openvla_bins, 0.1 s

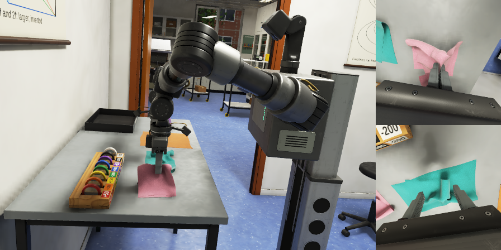R -134 88 1243, -9 97 24, -4 -25 97, 67. L -97 146 988, -8 97 24, 5 25 -97, 3. Base. Camera 464, 9 -97 -25

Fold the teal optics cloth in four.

128 128 128 128 128 128 155 129 124 127 128 128 128 0 128 128 128
